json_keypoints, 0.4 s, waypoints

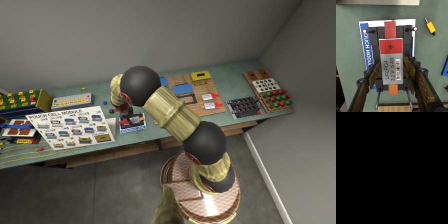R 445 427 55, 0 0 -100, 99 12 0, 54. Camera 40 192 942, 45 -5 -89, -9 -100 0
{"arm": {"points": [444.6, 427.4, 174.6, 408.0, 422.9, 54.5, 481.8, 431.8, 54.7]}}

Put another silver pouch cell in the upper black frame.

{"arm": {"points": [444.5, 427.4, 168.6, 410.3, 423.2, 48.5, 479.4, 431.5, 48.7]}}
